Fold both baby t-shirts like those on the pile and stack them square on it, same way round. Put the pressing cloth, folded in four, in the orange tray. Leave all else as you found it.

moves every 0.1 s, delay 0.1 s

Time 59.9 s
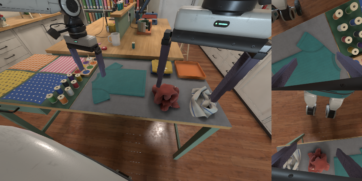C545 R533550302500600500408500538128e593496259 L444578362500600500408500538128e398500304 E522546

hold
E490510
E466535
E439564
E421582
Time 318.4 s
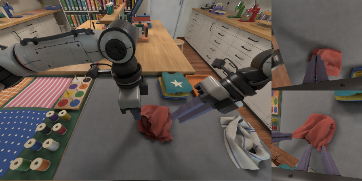C545 R535585300447585499585553501031e632526257 L502585302513599500499500600004e419533303 E500546

R497500501
R498499500500500499500
hold
R500500500
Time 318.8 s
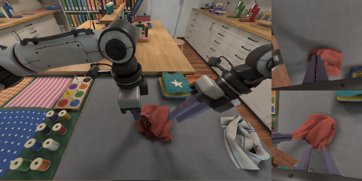C545 R534585300450587499587550501031e631524259 L502585302513599500499500600004e419533303 E500546

hold
hold
R501500500500500501500 L501499500
R501500500500500502500 L502497501
R501500501500500504500 L503496502
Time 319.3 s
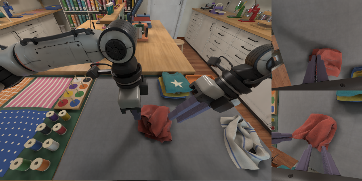C545 R534585300449586499586551501031e631525258 L502585302514599500499500600004e419532303 E500546

R502501501500500505500 L503495502
R503501501500500505500 L503494502
R503501501500500505500 L504493502
R503501501500500506500 L504493503
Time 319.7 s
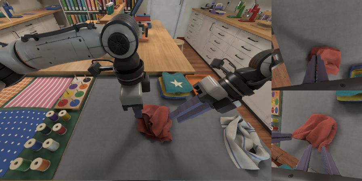C545 R535585301443582499582557501031e633528254 L503582304513599501499500600004e421531304 E500546

R503501501500500506500 L504493503
R503500501500500506500 L504493503
R503500501500500506500 L504493503
R503501501500500506500 L504493503
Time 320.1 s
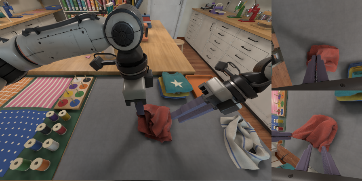C545 R537585301436577499577564501031e635531249 L505579305513599500499500600004e423529304 E500546

R503501501501500506500 L504493503
R502500501500500506500 L504493503
R503500501500500506500 L504493503
R503501501500500506500 L504493503
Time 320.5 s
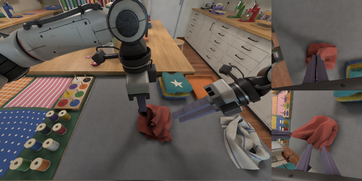C545 R538585301429570499570571501031e636534245 L507576306513599500499500600004e425528304 E500546

R503501501500500506500 L504493503
R503500501500500506500 L504493503e504494500
R503500501500500506500 L504493503500500499500e502492499
R503500501500500506500 L504493503e504495500
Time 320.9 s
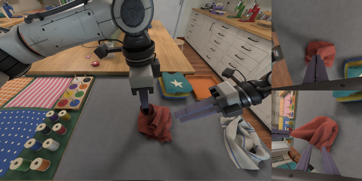C545 R539586302423564500564577501031e637536242 L509573307514599500499500600004e427525304 E500546

R503501501500500506500 L503493503e504496500
R503501502500500506500 L504493503
R503500501500500506500 L504493503
R503500501500500505500 L504493503
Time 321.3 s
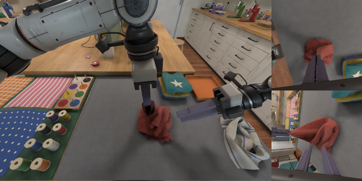C545 R541586302417556499556583501031e637537240 L510570309514599500499500600004e429523304 E500546

R503500501500500505500 L503494502
R502500500500500504500 L502496502
R501500500500500502500 L502497502
R501500500500500501500
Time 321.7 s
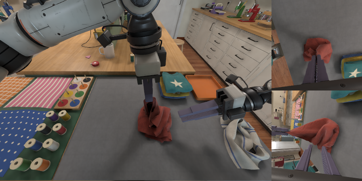C545 R542586303414550500550586501031e637537239 L511568310514599500499500600004e430522304 E500546

hold
hold
hold
hold
R503496501502498500503 L500495500500500499500
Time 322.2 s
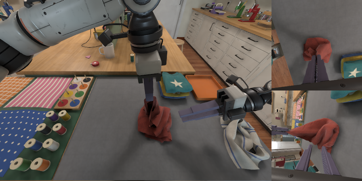C545 R542586303413550500550587501031e637537239 L512567310514599500499500600004e430522304 E500546

R506492502504497500504 L499488500500500498500
R510488504507496500500 L498483501500499497500
R513486505509495500507 L498479501499499496500
R515483506511493500500 L498475502499500494500
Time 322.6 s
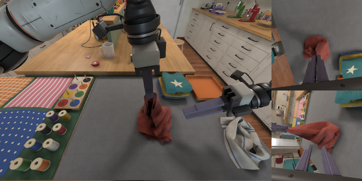C545 R546581304413550499550586512038e637537238 L511560310519598500498500600004e428520304 E500546

R516481506512492500503 L497472503500500494500
R515481506513492500500 L497470504501500494500
R514482506513493501503 L497470503500500494500
R511483506513493501500 L496471504500500494500
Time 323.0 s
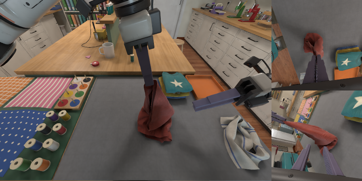C545 R553573307413550499547582534044e637537237 L510548312528596500498500600004e424517302 E500546

R508483507513492500500 L496471504500500493500
R505483506513492500500 L496471504500500493500
R503484506513493502500 L495471505500500494500e492490495
R502485506512494503500 L495471505500500494500
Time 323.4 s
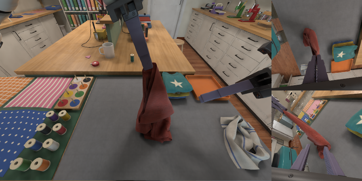C545 R555566310413549499540573555044e637536239 L508535313537593500499500600004e421514300 E500546

R501485506513494503500 L495471506500500493500
R500485506513494503500 L494472507500500493500
R500485506513494503500 L494472507500500493500
R501486506513494503500 L494472507500500493500
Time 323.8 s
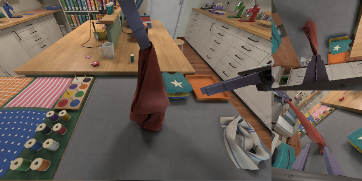C545 R556559312411545500532562572044e637535240 L505522316547588500499501600004e419511299 E500546

R501486505513494503500 L493472508500500493500
R500487505513494503500 L492473509500500493500
R500487505513494503500 L492473510500499492500
R500487504513494503500 L492472511501499492500
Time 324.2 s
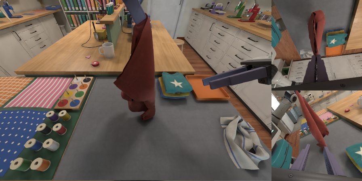C545 R556553315409541500522547586044e637534242 L502510320557582500499501600004e417509298 E500546

R499488504513494503500 L492472511501500493500
R499488503513494503500 L492473510500500493500e498490495
R499489503513494503500 L492474511500500493500
R499491502512494503500 L491476511500500494500
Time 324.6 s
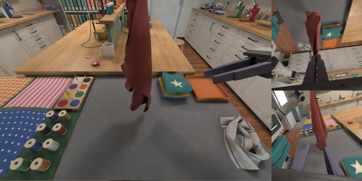C545 R556548316407537500511529595044e636534244 L498498325565576500499501600004e417505296 E500546

R499493502510495502500 L493479509500500495500
R499494501508497502500 L495484507501500495500
R499495501506498502500 L495488505
L497494503500499498500
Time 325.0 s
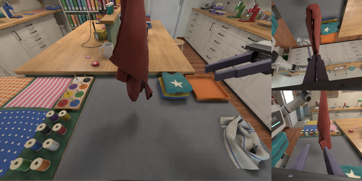C545 R555545317406534499505517598044e636534245 L495490328570571500499500600004e418503295 E500546

L500498501
R500500500
hold
hold
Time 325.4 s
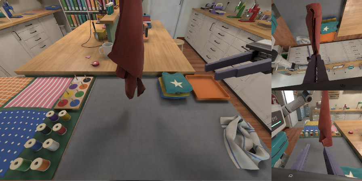C545 R555545317406534499505517598044e636534245 L495490328571571501498501600004e418503295 E500546

hold
hold
hold
hold
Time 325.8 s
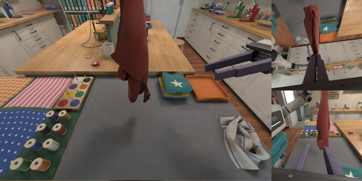C545 R555545317406534499505517598044e636534245 L495490328571571501498500600004e418503295 E500546

hold
hold
hold
hold
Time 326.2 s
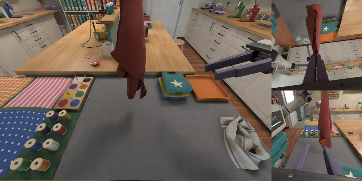C545 R555545317406534499505517598044e636534245 L495490328571571501498500600004e418503295 E500546

hold
hold
hold
hold
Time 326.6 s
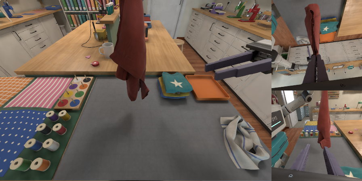C545 R555545317406534499505517598044e636534245 L495490328571571501498500600004e418503295 E500546

hold
hold
hold
hold
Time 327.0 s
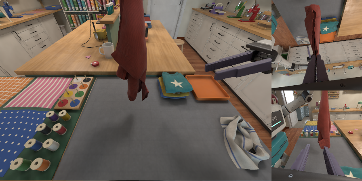C545 R555545317406534499505517598044e636534245 L495490328571571501498500600004e418503295 E500546

hold
hold
R499500500 L500500500498498500500
R499499500501499500500 L500500500496496500500
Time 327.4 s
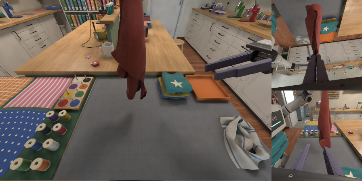C545 R555545317406534499505517598044e636534245 L495490328571571501497502600004e418503295 E500546

R498499500 L500500500495494500500
R498498501 L499500500493493500500
R498498501501500499500 L499500500492492501500
R498498501e499496501 L500500500491490501500
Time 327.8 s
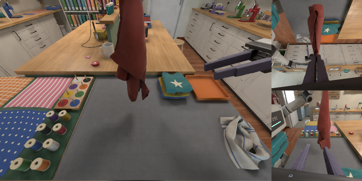C545 R554544317406535499504515599044e636533246 L495490328570571501487511598004e417502294 E500546

R497497501e499495502 L500499500489489500500
R496497501501499499500 L499499500488488500500
R496497501 L499500501488487500500
R497497501501500500500 L499500500488487501500
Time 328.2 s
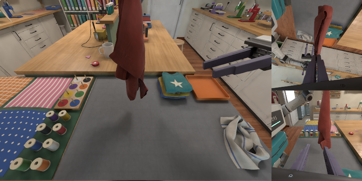C545 R553543317407536498504514599044e635532247 L495490329570572502469528591004e417501294 E500546

R497497501502500500500 L499500500488487501500
R497497501 L499500500487487500495
R496497501501499499500 L499500500487487500500
R496497501501499499500 L498500500488487500500e497494497
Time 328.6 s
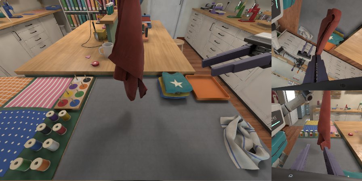C545 R551542318407536498503512599044e635531248 L494490329569573501452544576003e417500293 E500546

R496497501 L499500500488487501500
R497497501501500500500 L499500500487487500500
R497497501501500499500 L499500500487487500500
R496497501501500499500 L498500500488487501500
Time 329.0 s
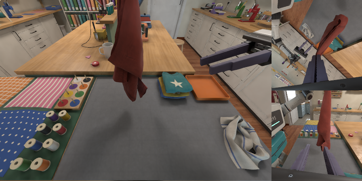C545 R550540318407537499503511599044e635531249 L494490329568573501438556555002e416499292 E500546

R496497501501499499500 L498500500488487501500
R497497501502499500500 L499500500487487500500
R497497501 L499500500487487500500
R496497501501500499500 L498500499488486501500
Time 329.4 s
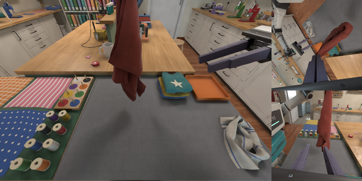C545 R548539319407538499502509600044e635530250 L493490329567574500429564530002e416498292 E500546

R496497501 L498500499488486501500
R496497501501499499500 L498500500488487500500
R497497501 L498500501488487500500
R497497501501500500500 L498499500488486500500
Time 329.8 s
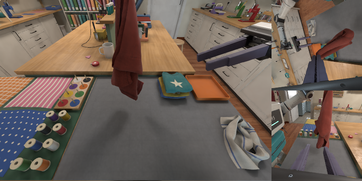C545 R547538319408539498501508600044e634529252 L492490329566575501425566503002e416497291 E500546

R497497501502500500500 L498499500488486500500
R496497501 L498500500488486500500
R496497501501499499500 L498500500488486500500e497496496
R496497501 L498500500488487500500
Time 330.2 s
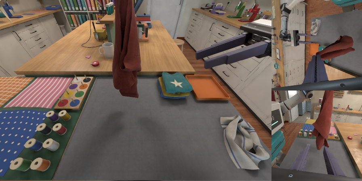C545 R545536320408540498501505600044e633528253 L491490329566575501428564474002e415496290 E500546

R497497501501500499500 L498500500488487501500
R497497501 L498500500488486501500
R497497501501500500500 L498500500488486500500
R496498501502499500500 L497500500489486500500
